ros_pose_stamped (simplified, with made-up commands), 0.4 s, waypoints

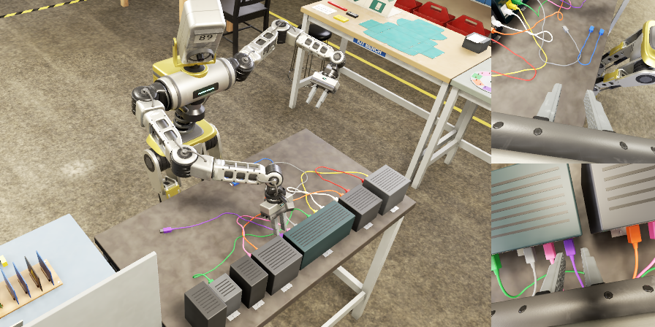R 615 -62 80, 32 0 -95, 1 -100 0, 26. L 278 440 221, 12 -69 -71, -99 -17 -1, 37. Base. Camera 1287 -929 1289, -54 54 -65, 66 75 8
right_pose: {position: {x: 0.6147, y: -0.0617, z: 0.0802}, orientation: {x: 0.987, y: 0.007, z: 0.161, w: 0.001}}
right_gripper: {position: 0.0258}
left_pose: {position: {x: 0.2784, y: 0.4401, z: 0.2208}, orientation: {x: 0.705, y: -0.598, z: 0.293, w: 0.242}}
left_gripper: {position: 0.0368}
base: {forward: 0.0000, left: 0.0000, turn_left: 0.000}

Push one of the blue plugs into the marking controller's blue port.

right_pose: {position: {x: 0.5157, y: -0.1712, z: 0.1357}, orientation: {x: 0.962, y: 0.167, z: 0.214, w: -0.038}}
left_pose: {position: {x: 0.2820, y: 0.2975, z: 0.1651}, orientation: {x: 0.700, y: -0.631, z: 0.252, w: 0.221}}
